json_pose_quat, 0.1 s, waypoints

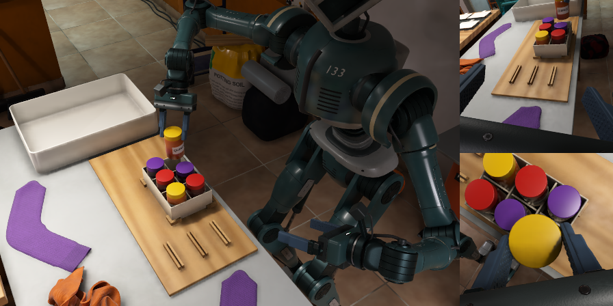R 442 -210 177, 31 32 -90, 71 -70 0, 53. L 392 295 236, 32 -90 -29, -90 -18 -41, 110. Base. Camera 852 754 993, -40 -64 -65, -85 53 0
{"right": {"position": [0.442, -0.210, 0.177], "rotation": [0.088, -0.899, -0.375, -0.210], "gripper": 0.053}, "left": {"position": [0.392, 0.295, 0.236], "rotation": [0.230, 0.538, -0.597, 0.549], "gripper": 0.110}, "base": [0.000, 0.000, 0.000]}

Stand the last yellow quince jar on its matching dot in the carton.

{"right": {"position": [0.442, -0.209, 0.154], "rotation": [0.088, -0.899, -0.375, -0.211], "gripper": 0.042}, "left": {"position": [0.393, 0.294, 0.236]}, "base": [0.000, 0.000, -0.001]}
